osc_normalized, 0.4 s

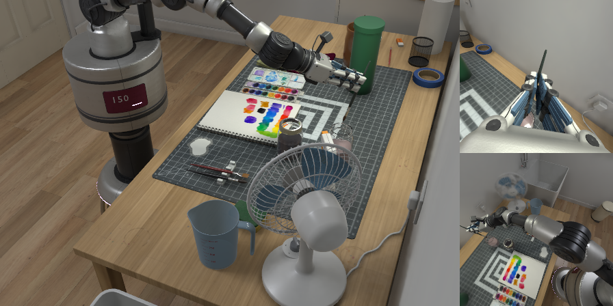R 614 600 293, 23 86 -45, 97 -26 0, 6. Camera 1621 -114 1032, -73 24 -64, 34 94 -4

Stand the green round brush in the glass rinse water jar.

[0.001, -0.008, -0.068, 0.000, 0.000, 0.000, 1.00]
